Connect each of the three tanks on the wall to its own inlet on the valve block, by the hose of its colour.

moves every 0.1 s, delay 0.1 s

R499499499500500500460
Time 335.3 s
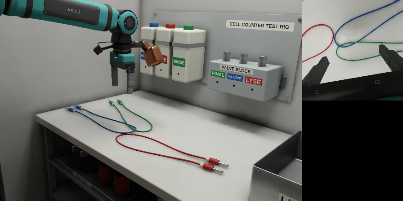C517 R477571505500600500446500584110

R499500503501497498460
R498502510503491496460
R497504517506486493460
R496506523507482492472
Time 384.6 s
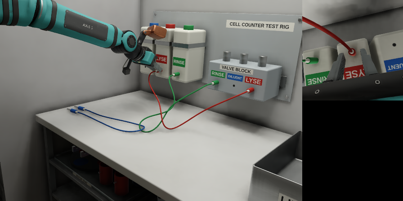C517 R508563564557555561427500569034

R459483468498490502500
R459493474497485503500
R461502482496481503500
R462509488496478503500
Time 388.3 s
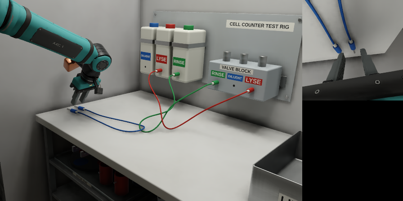C517 R426596537456585530443500418034

R489524506
R493519503
R496512501
hold
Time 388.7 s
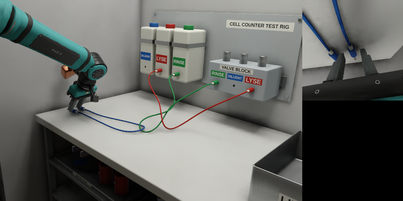C517 R422604540456584531443500418034

hold
R500500499500500500466
R500499499
hold
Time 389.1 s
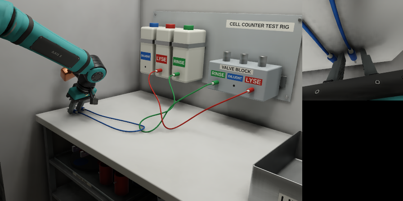C517 R422606540456584531443500418023

hold
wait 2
R500484499
R502468498500501500500
R511453495500504500500
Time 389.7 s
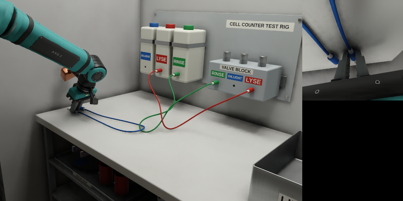C517 R422604540456584531443500418014

R522447491500509500500
R539452485500515500500
R552461480500520500500
R561468477500523500500
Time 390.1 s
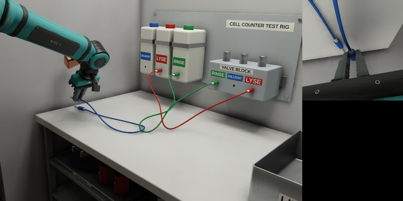C517 R428590538459584534436500423014

R565472476500524500500
R567475475500525499500
R568477474500525499500
R569478474500526499500
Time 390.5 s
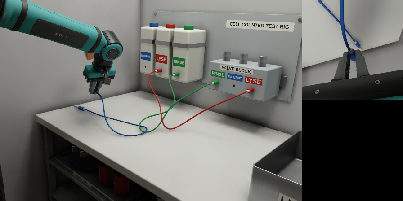C517 R448581531468584544419499442014

R569480474500526499500
R570482474500526499500
R570483474500526499500
R570484474500526499500
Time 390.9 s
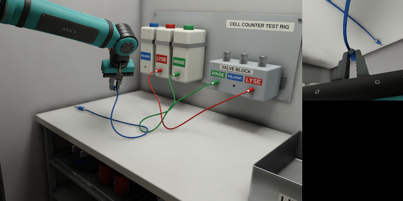C517 R470574522482584551406500467014

R569484473500526499500
R569486473500526499500
R569488473500526499500
R570490473500526499500
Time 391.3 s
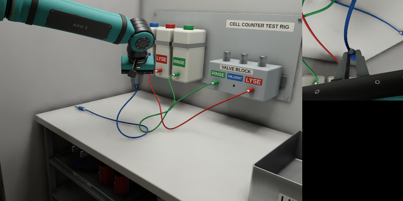C517 R495569513499584554400500498014

R570490472500526499500
R570491472500526499500
R569493472500526500500
R569494472499526499500
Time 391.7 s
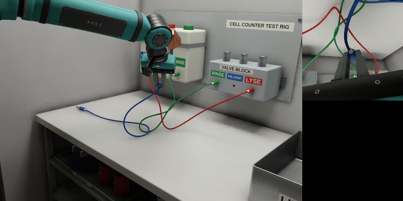C517 R514566505512584553403499523014

R569496472499526499500
R569496472499526499500
R569497474500525499500
R567498481500523499500
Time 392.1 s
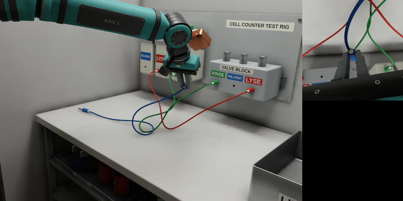C517 R536565496526584547413499549014

R562500490500519499500
R552501502500514499500
R540502512
R528501516500504499500
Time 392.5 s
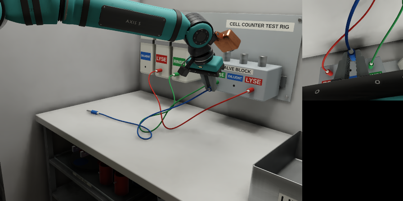C517 R556565491536584540426499567014

R518500515
hold
R504499505
hold
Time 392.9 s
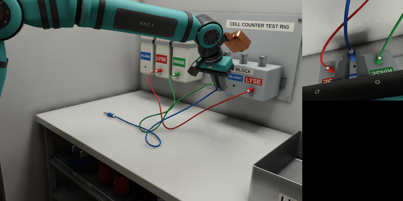C517 R564566496538584539429500570014

hold
R499499500
hold
hold
hold
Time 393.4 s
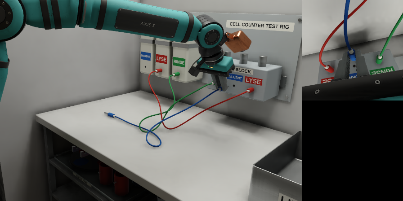C517 R565566496538584539429500570014

hold
R498498500
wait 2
R503498501
R507498502
R511499504
R512499506499500500500
R511499507
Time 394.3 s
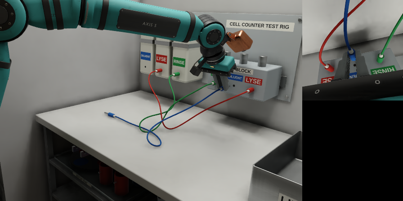C517 R566565496538584539429500570014

R510498509
R509497510
R509498511
R509499511501500500500
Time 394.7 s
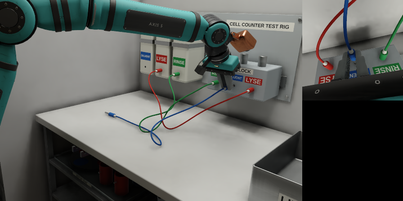C517 R570565499538585538429500570014

R509499511500500499500
R507499510497500494500
R507499510493500489500
R506499508490500486500
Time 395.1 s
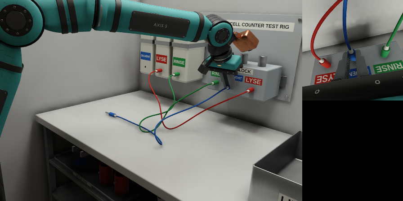C517 R573565502538585537429502570014

R506499509490500486500
R507499510497499493500
R509499512505499501500
R510499513512499508500
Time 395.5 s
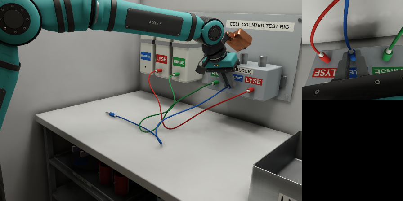C517 R574565503548583528430517569014

R510499513514500510500
R509499511511500507500
R507499510507500503500
hold
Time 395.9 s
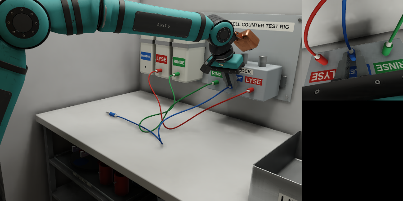C517 R575565504538585536429502570014

R507499510
hold
hold
R501499504502500498500
R497499499
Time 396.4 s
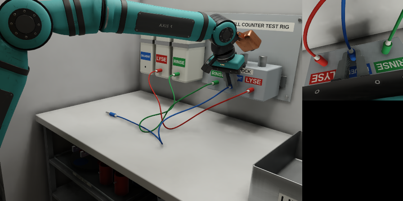C517 R576565504537585537429500570014

R496499498
R496499499501500499500
R496498499
hold
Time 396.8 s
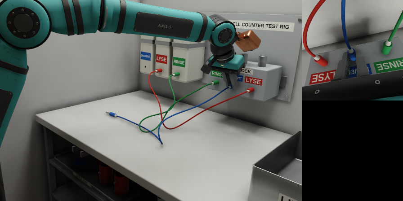C517 R576565504538585538429500570014

hold
hold
R496498499500500500526
R496498499
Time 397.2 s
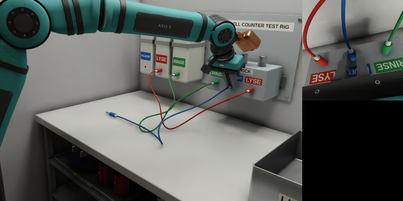C517 R576565504538585538429500570015

hold
hold
R495496496
R486489487
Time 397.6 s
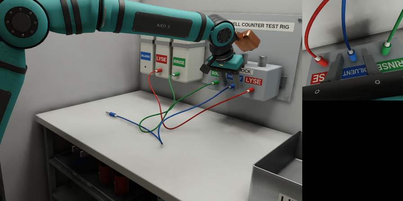C517 R575565504538585538429500570040

R474482478501499500500
R462478473501497499500
R452483479502492499500
R443494491502486498500
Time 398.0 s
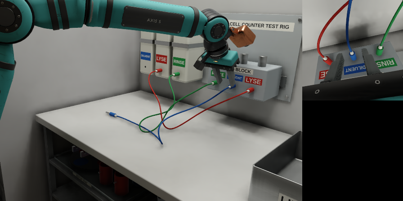C517 R567561497537584539428500569040

R438505504503481497500
R436513514504478497500
R435516518505476497500
R435517520506475498500
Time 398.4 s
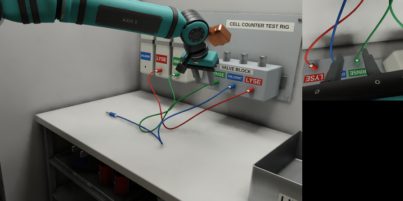C517 R548562498531581549415501553040

R435517520506475498500
R435518521506475499500
R434518520506475499500
R434518520506475499500
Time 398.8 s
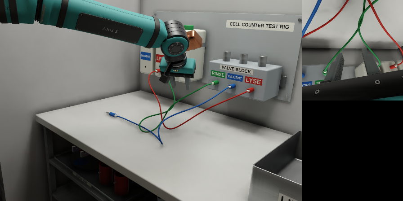C517 R527568505518577561404501528040

R434518519506476500500
R434518520506475500500
R434518519506475501500
R434518519506475501500
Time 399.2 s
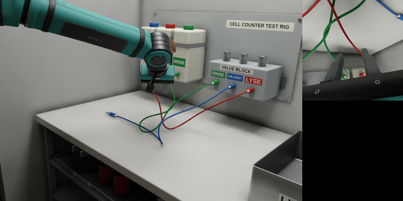C517 R507574512502573568400501502040

R433518518506475502500
R433517518506475502500
R436519518506476502500
R441522517505478503500
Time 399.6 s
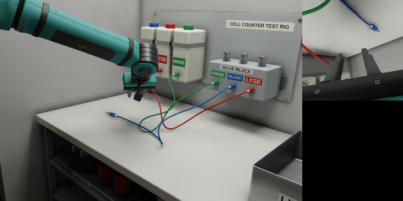C517 R486580518482569571403501475040

R451524516504482502500
R464526514503488502500
R476525512502493502500
R487520509
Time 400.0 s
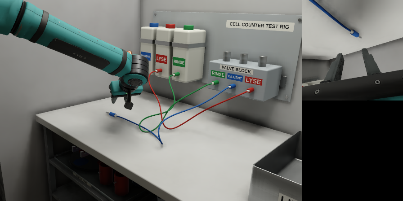C517 R471588523468565569409501458040

R493514506
R496507503500499500500
hold
hold
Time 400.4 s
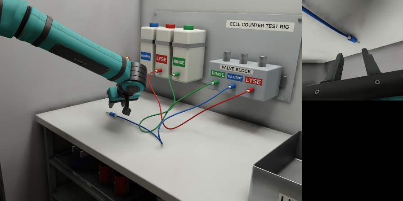C517 R469593525466564569410500456040

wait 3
R500499499
hold
hold
R496508507504501502500
R493517515507501504500
R491525518509501504500
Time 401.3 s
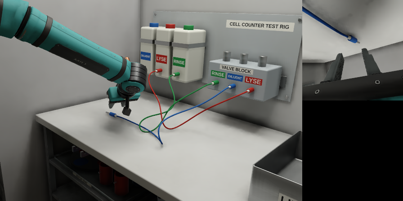C517 R468594525466564569410500456040

R492527517508501504500
R493523511
R495519506
R497512503
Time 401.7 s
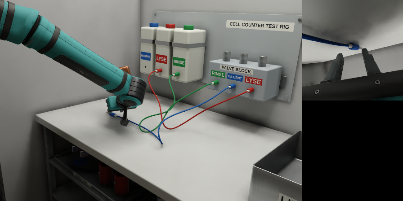C517 R466603531464556575410500457040

hold
R499501500
R499499499500500500460
hold
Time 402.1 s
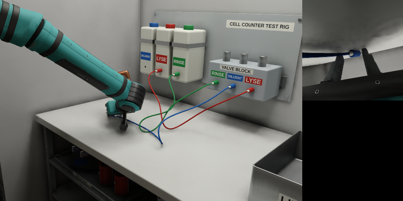C517 R466605532464555575410500457040

hold
hold
hold
hold
R500499500500500500506
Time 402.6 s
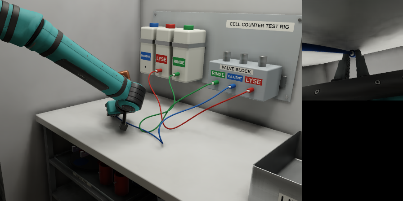C517 R466605532464555575410500457014

hold
hold
hold
R499499500501500500500
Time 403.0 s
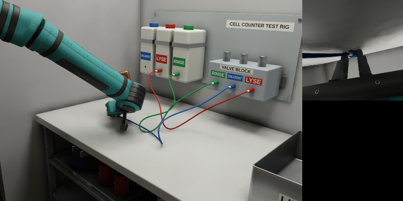C517 R466605532464555575410500457020

R498499502
R498499503501500500480
hold
hold
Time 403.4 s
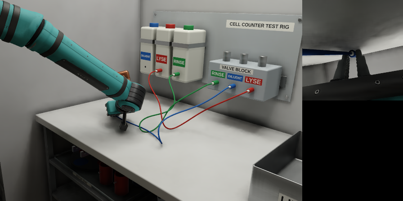C517 R465605533464555576410500457014

R499499500
hold
hold
R499499500500500500520
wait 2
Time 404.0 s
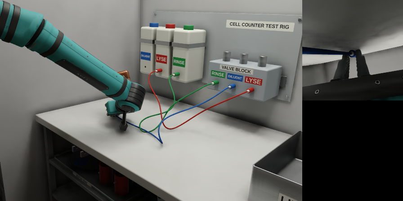C517 R465605533464555576410500457025

hold
R500492498
R501480496499500500500
R503471491497500498500
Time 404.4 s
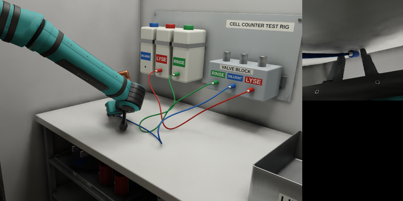C517 R465605533464555576410500457034

R506469485494500497500
R508474482492500496500
R508481483492500496500
R506487487
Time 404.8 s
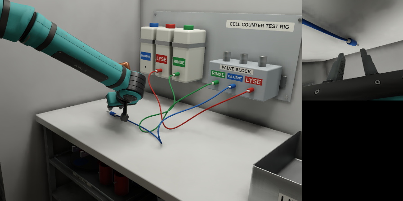C517 R467596529465559573410500457034

R503493492497500498500
hold
hold
hold
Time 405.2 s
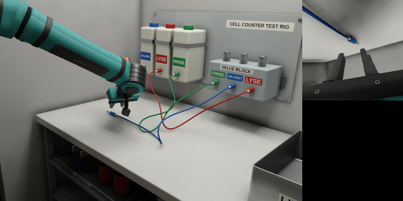C517 R468593526467564570410500457034

R498503505502497501503
R496508510504494502500
R494515515506491504500
R493519516507490504500
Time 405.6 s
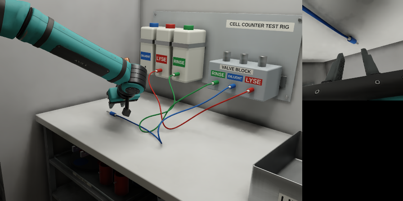C517 R468595528464562570411500454037

R493520514506491504500
R494520511504494503500
R495518507
R497514504
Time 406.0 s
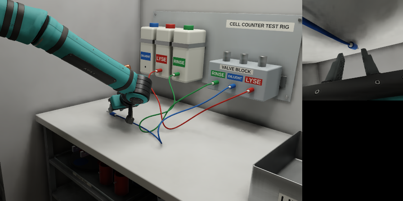C517 R466602532455556569416500446037

R498509501501499500500
hold
hold
R499499499500500500463
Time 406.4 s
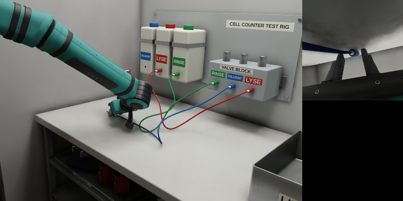C517 R466605533454555570417500445037

hold
hold
hold
R500499500
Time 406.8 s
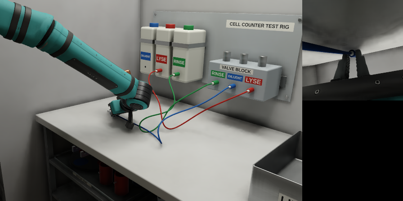C517 R466605533454555570417500445014

hold
hold
hold
R499499499500500500510
R499499499500500500506
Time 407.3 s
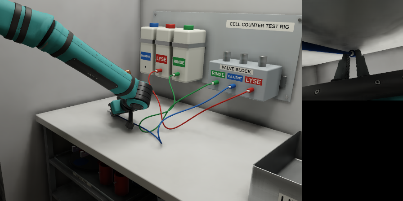C517 R466605533454555569417500445014

hold
hold
R499499500
R498499503
R496499505500500500480
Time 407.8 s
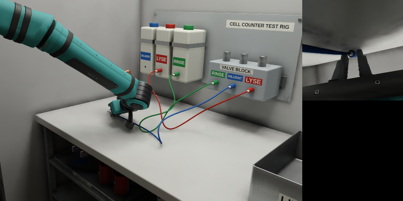C517 R466605533454555569417500445020

hold
hold
hold
R499499500
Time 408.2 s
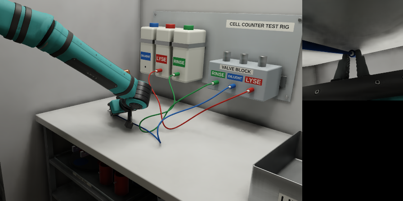C517 R465605534454555569417500445014

hold
hold
R499499500500500500519
hold
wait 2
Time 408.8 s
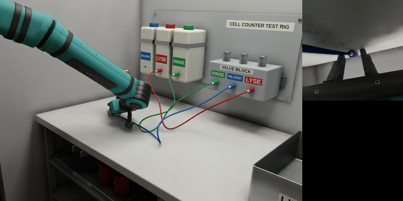C517 R465605535454555569417500445033

R500492498500500499500
R502480497
R504471492497500498500
R508469486494500496500
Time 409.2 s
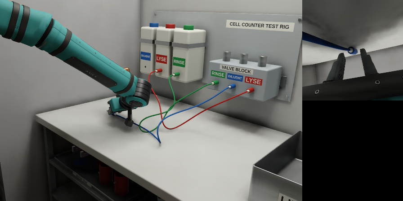C517 R465602534454556569417500445033

R511474483493500495500
R510480484493500495500
R508487488
R504492493497500498500
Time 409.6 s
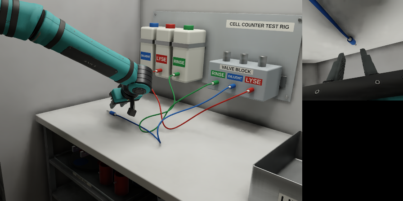C517 R468594529457563565417500445033

hold
hold
hold
R496503504502497501500
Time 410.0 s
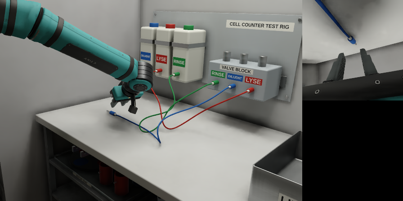C517 R469593528458564564417500445033

R494508508504493502500
R491514512506490504500
R490517514507488505500
R490520513506489505500
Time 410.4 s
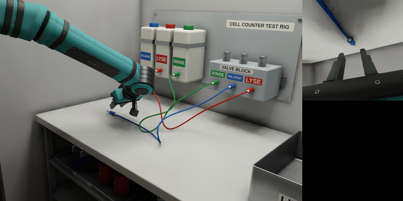C517 R467596531452561563421500439033

R492521511504491504500
R495519507
R496515504
R498509501501499501500
